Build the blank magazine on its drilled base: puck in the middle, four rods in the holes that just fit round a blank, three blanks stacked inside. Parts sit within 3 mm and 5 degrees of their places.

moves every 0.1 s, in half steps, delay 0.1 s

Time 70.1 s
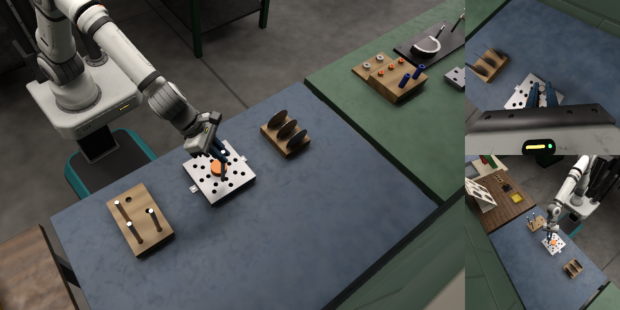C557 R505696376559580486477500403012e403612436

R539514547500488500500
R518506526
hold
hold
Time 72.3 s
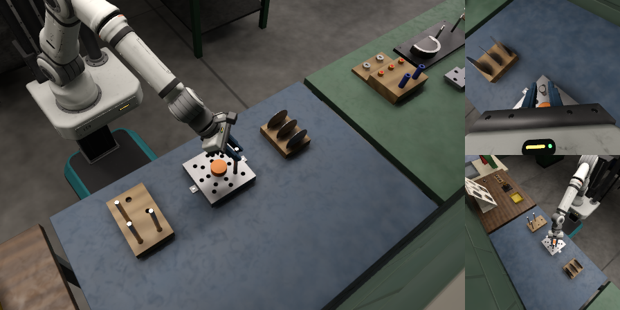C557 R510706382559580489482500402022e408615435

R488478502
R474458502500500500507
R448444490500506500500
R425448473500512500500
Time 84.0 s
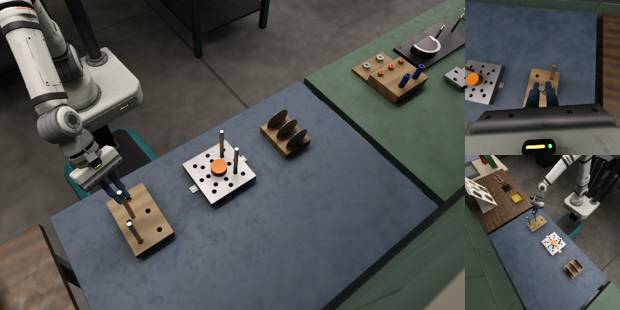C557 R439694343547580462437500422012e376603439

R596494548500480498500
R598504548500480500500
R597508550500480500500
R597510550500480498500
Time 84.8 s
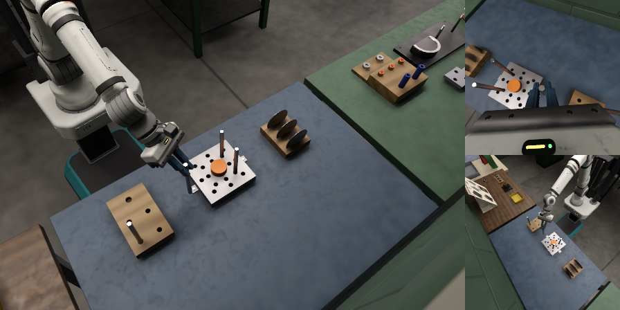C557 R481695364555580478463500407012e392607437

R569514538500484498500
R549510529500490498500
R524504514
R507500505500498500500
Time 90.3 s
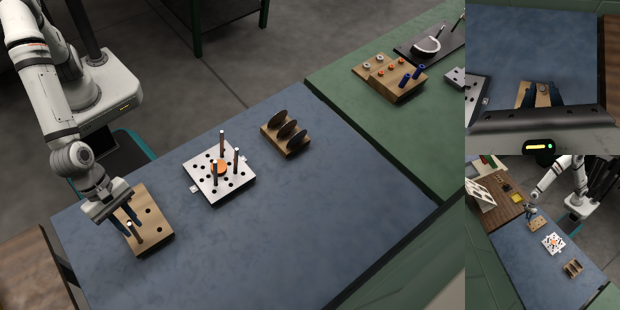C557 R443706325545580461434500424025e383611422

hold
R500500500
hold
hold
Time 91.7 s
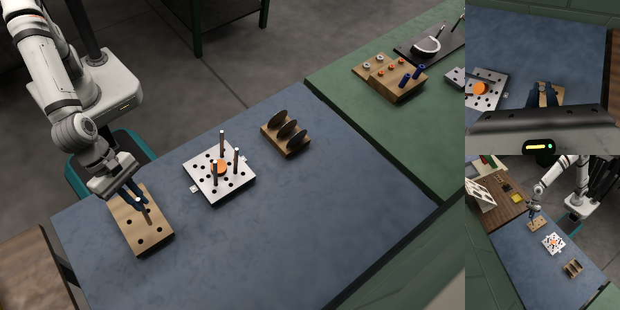C557 R453691340550580467445500417012e382606434

R565504595500480500500
R565510595500480500500
R563512594500480500500
R563512594502478500500
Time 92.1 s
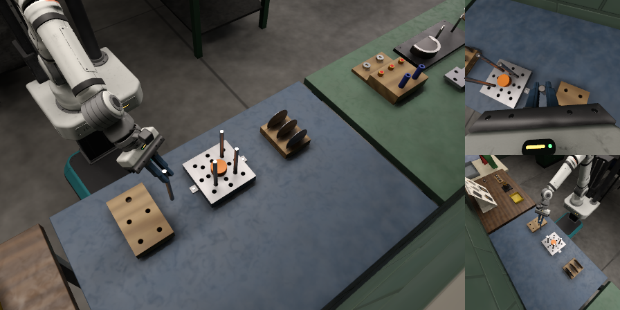C557 R467693360554580474457499410012e384604441

R561514594502478498500
R561516594500480498500
R558516588500482500500
R545514572500484500500
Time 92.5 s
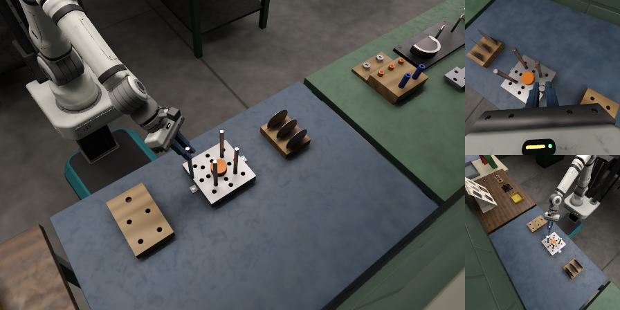C557 R480696379558580482471499404012e387603445

R532510552502488500500
R516504528
R505500509500498500500
hold
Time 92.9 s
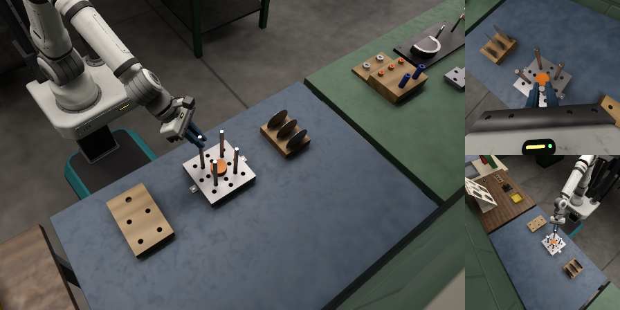C557 R484698386558580486476500403012e388604446

hold
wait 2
R498506500
R498512502
R500516502
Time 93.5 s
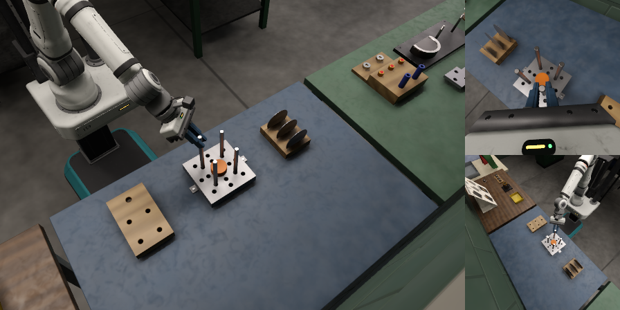C557 R484698386558580485476500403012e388604446

R500518500
R500530500
R500538500
R500526500
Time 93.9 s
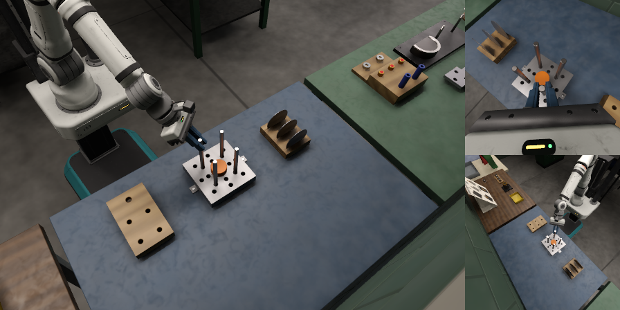C557 R484704386559580486476500403012e391605444

hold
R498502500
hold
R500504500500500502515
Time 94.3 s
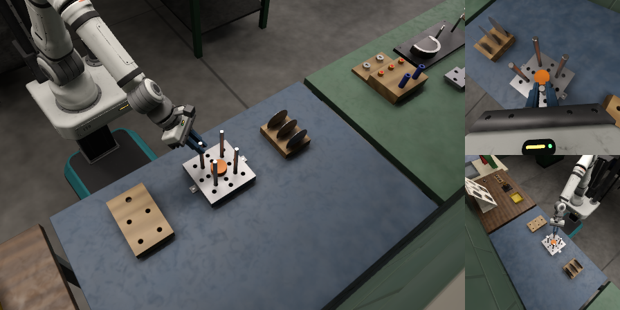C557 R484706386559580485476500403012e391605443

R500504500500500502510
hold
R498502500500500500500
R498496500500500500507
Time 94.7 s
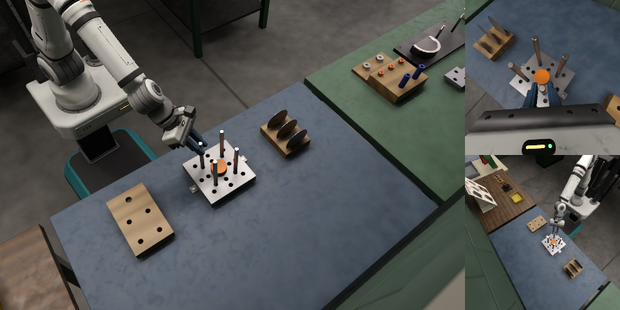C557 R484706386558580486476500403023e392605443

R488478502
R479458507500498500508
R475432520500490500500
R483420533500480500497
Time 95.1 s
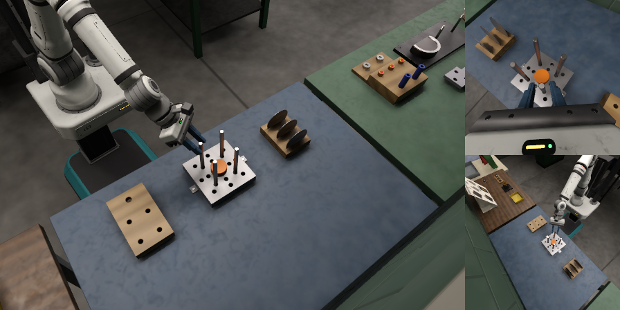C557 R482702387558580486476500403030e388604445

R516438552500472500500
R551470567500468500496
R575502569500468500500
R581520567502468498500
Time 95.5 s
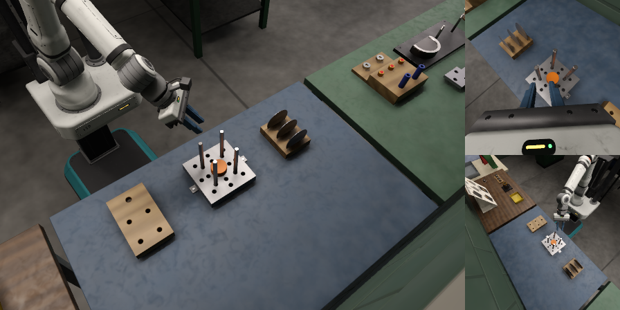C557 R484690397560580496494500400026e384602451

R584532562502466498500
R586538558502466498496
R587540553500466500500
R586540549500466498500
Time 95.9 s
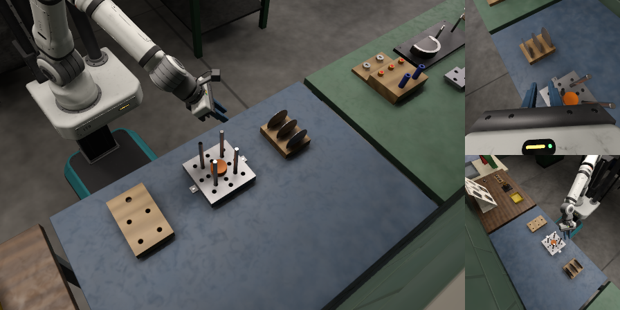C557 R502696410560579511518500402022e396606447

R586544546502466498500
R587546541502468498500
R587546537500468498500
R580544532500470498500
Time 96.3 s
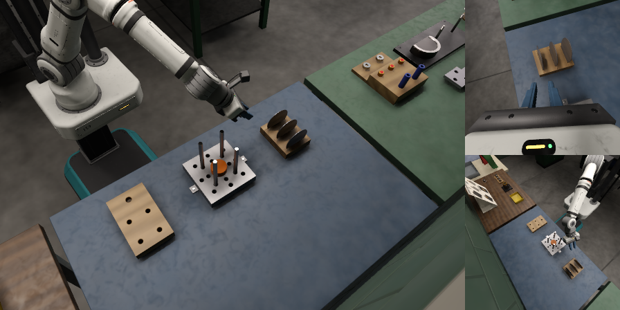C557 R522706421555579527544500410022e418618441

R564538523502476498500
R547528515502482500500
R526512508
R509502503500498498500
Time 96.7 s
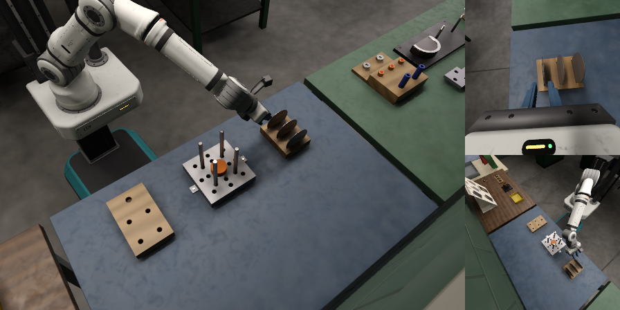C557 R534713425550579535557500418022e427627439

R498498500500500498500
hold
R502504500500500500503
R513514504
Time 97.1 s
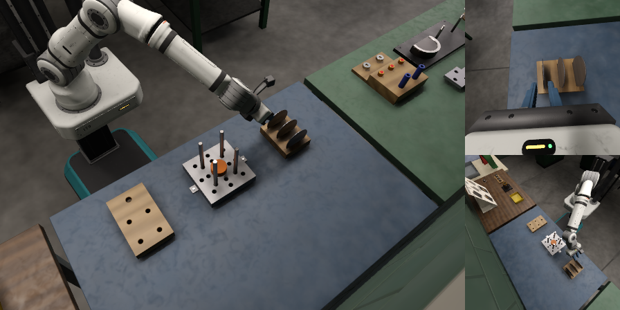C557 R535713426550579536558500419022e428627438

R522528511500500500490
R527536516
R522534515
R512520510
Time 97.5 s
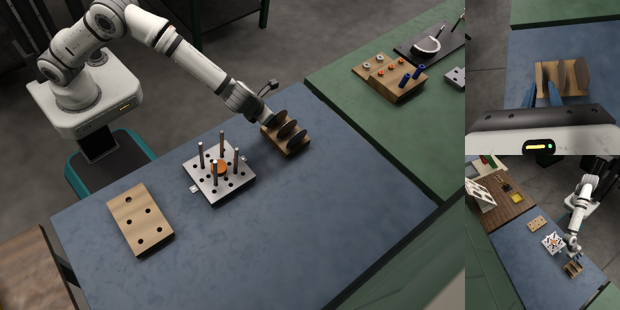C557 R539718427550579536558500419019e432631438

R505506503
hold
R500498500500500500488
hold
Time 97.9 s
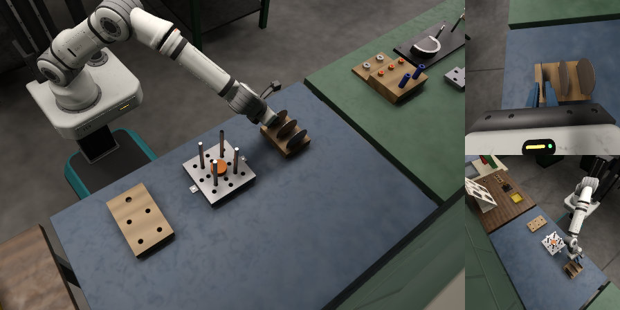C557 R540721429550579536558500419012e434633439

R500500500
hold
hold
hold
R500474498
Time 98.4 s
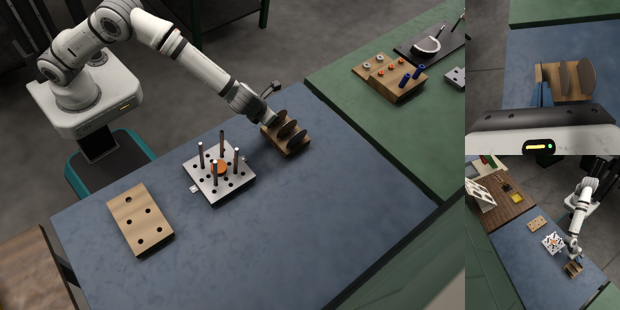C557 R540721429550579536558501419002e434633439

R500448498497502496500
R493432491488506488500
R485436484477508481500
R475442482472510478500
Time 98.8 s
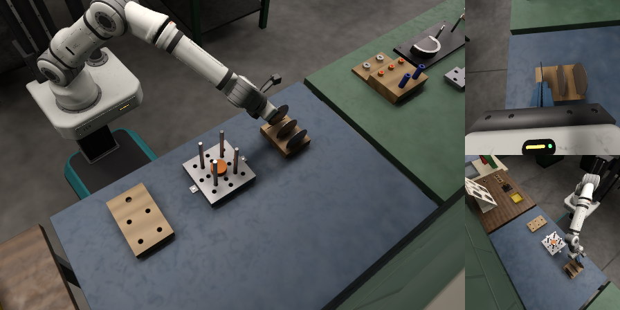C557 R540711427555578531556493417002e427625442

R466446479470512478500
R458452474469514481500
R455456470469514482500
R451462471467514485500
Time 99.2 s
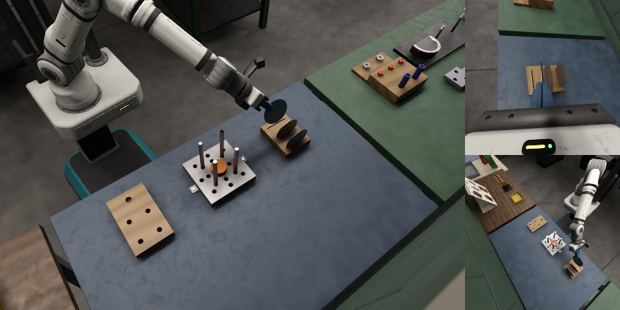C557 R533701423566574511547471417002e417616446

R449464469468514487500
R447466470466514489500
R446470466466514489500
R446472466466514491500
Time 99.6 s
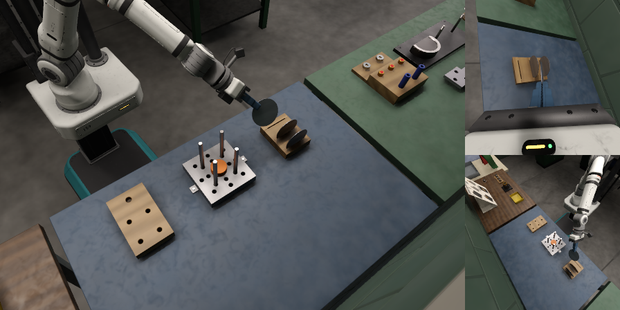C557 R523694417573567487535447423002e404608452

R442476466467516493500
R442478466465516495500
R444482464465516497500
R443486460465518499500
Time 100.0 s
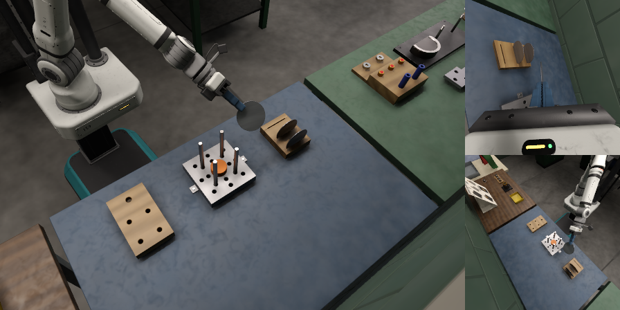C557 R510688409574555461522425437002e392603457

R445488458466518501500
R447496456466518503500
R450502453469518507500
R456512452469518509500
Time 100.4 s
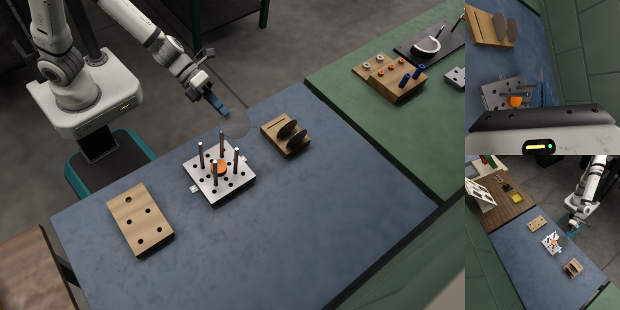C557 R499686401568545442517414453002e389602458

R465516455469518511500
R476520463475516510500
R486516474483512509500
R492510487
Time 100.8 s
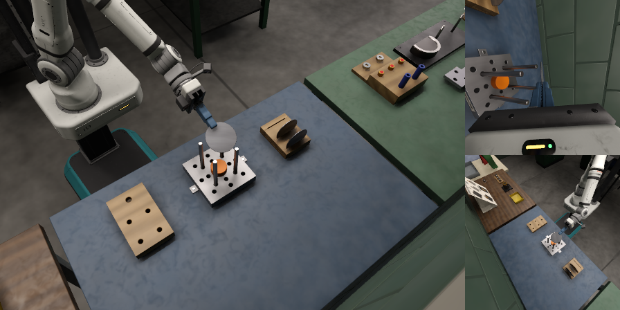C557 R492689392557536426519407469002e394604457

hold
hold
hold
R500506500
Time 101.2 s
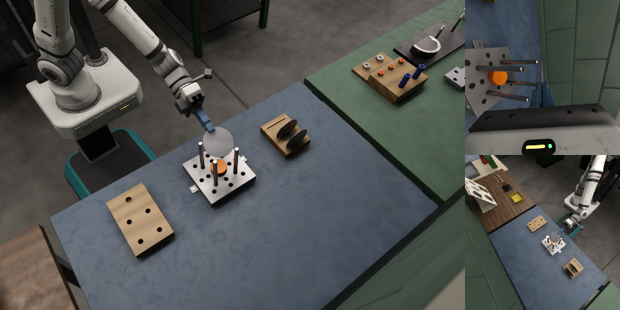C557 R490690390554534423520406472002e396604456

R500516500
R500538500498500498500
R500560500496500499500
R500586502491500493500
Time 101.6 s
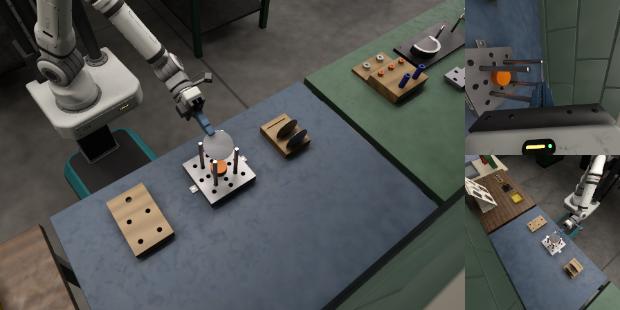C557 R490697390555533423519406473002e402607454

R500598502484500488500
R499600504482500487500
R498586502484500488500
R498564502491500493500
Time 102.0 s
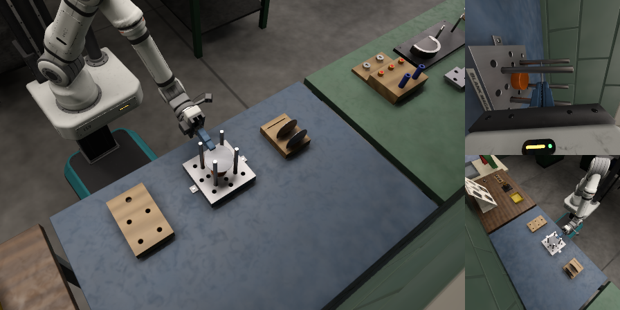C557 R490715391556521420512402483002e418616450

R500542500495500497538
R500520500
hold
R498500500
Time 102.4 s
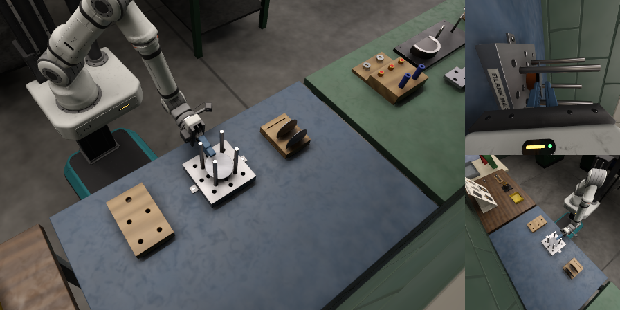C557 R490723391557517420510401486015e428625447

hold
hold
hold
hold
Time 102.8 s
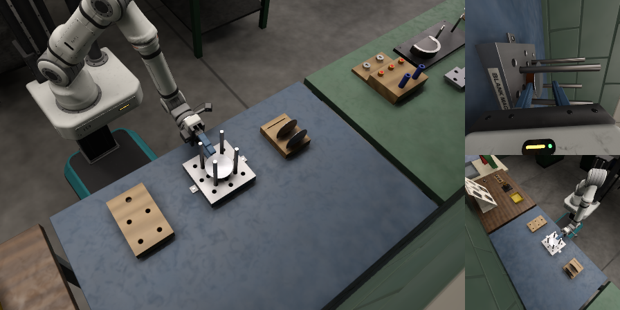C557 R490723391557517420510402486040e428625447

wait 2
R487498518
R477496538504498501503
R484484551515494504500
R498474553527492506495
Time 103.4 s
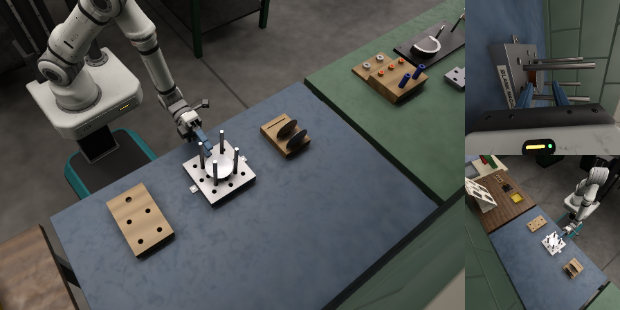C557 R487722397558521422512402482043e425621451

R510470555533490507500
R521472559536488509489
R533482558538488510500
R545492554538488510497
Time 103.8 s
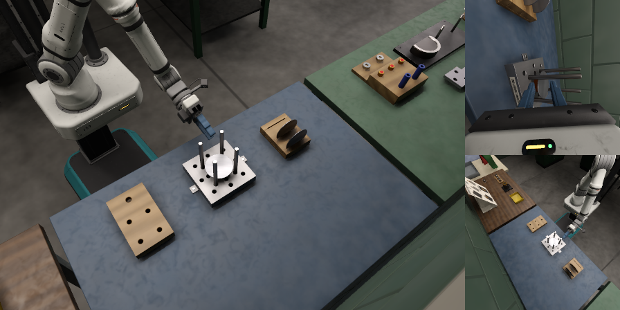C557 R490717408562540432518409462032e413612456

R556506546538486508500
R560518535538486508500
R560530525538488508500
R564534519538488510495
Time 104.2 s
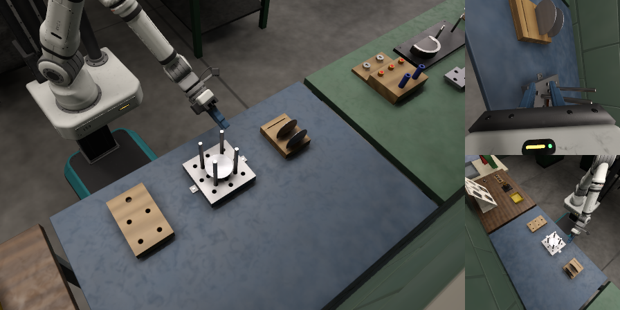C557 R502719417564560452528424441029e408609457

R565530512538486510500
R566520506538486508500
R567510504537488506500
R569500500538488508500
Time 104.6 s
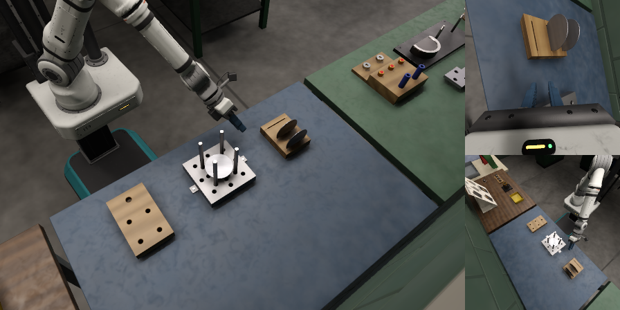C557 R517725419562575479539447425024e417615451

R566488496538488508500
R564480492538486508503
R561474491538486508500
R557468489538488508496
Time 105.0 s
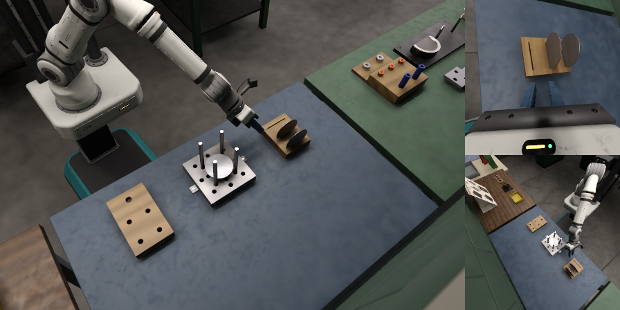C557 R529722418559581503548469418027e422620445

R553464488538488508500
R547462487536488509500
R537468488529490506500
R525476492521492503500
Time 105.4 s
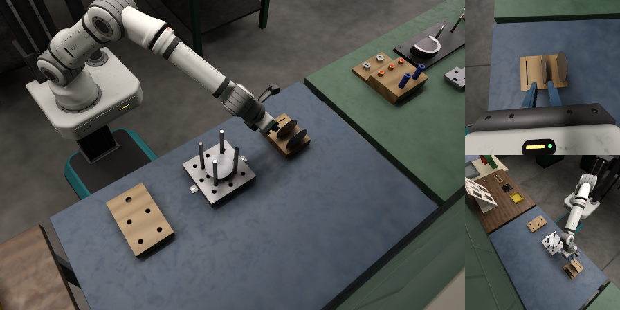C557 R540715415552581529556494417022e431631436

R512486498510496502500
hold
hold
R500500500
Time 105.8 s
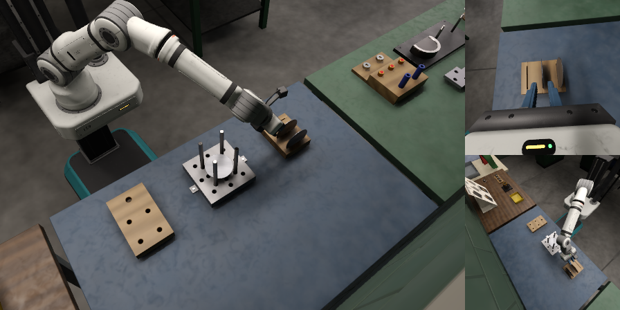C557 R542712415550579535558500419022e434636433

hold
R502502502500500500503
R511518508
R522534515500500500487
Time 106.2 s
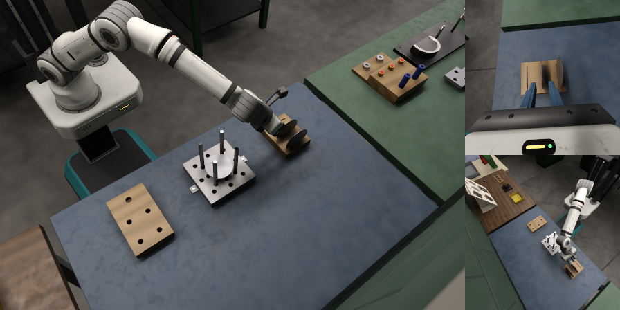C557 R543713415550579535558500419025e434636433

R527542516
R523534517
R512520512
hold
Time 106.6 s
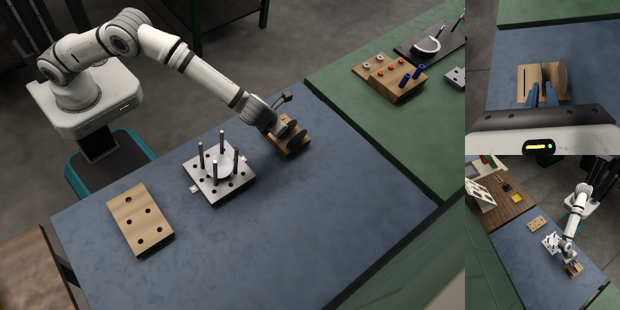C557 R548721418550579536558500419012e438641433

hold
R500498498500500498488
hold
R500500500
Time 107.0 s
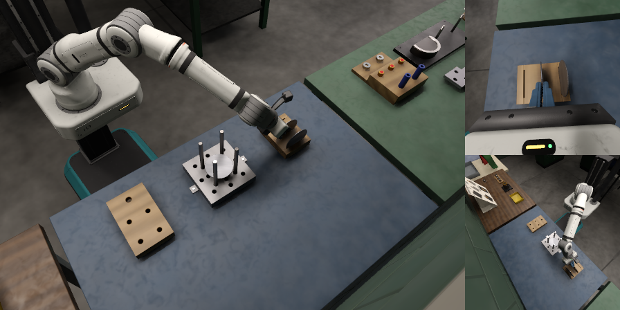C557 R548721419550579536558500419002e439642433

R502500498500500500500
hold
hold
R502474498
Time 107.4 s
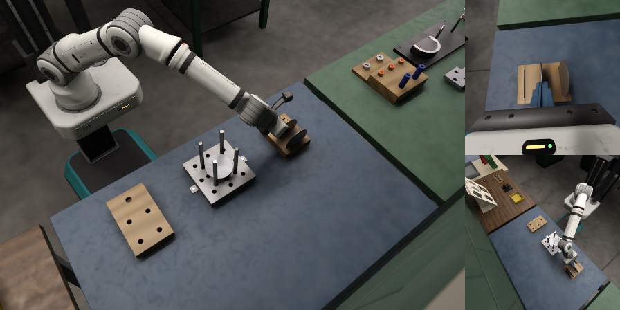C557 R548721419550579536558501419002e439642433

R501448496497502496500
R497430490488506488500
R489430483479510479500
R481434479474512476500
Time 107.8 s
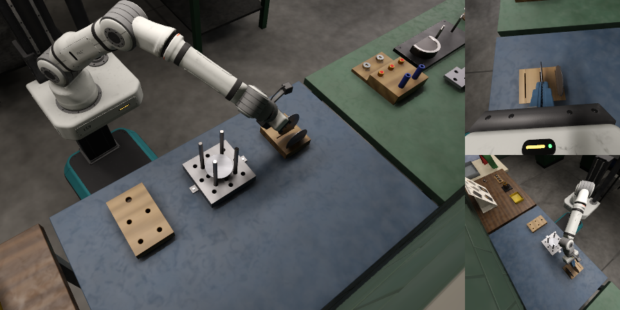C557 R547711417555578531556494417002e436637434

R472438476472514476500
R465444469470516478500
R459450468469516482500
R452456465469516484500
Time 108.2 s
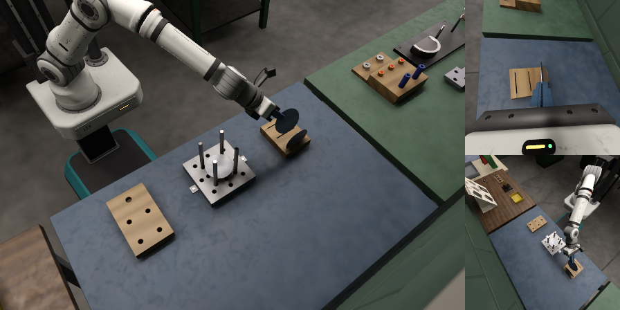C557 R541699412569572509544468416002e423623440

R450460463467518485500
R448464461468518487500
R446468464466518491500
R444474464467518493500
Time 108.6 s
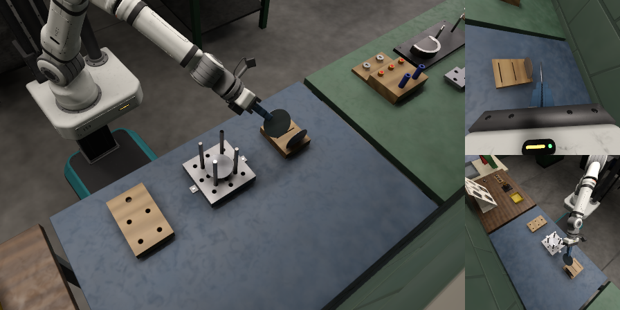C557 R531691404576563484529445422002e411613446

R442476466467518493500
R438482467467518495500
R434486468465518499500
R431494470466518503500
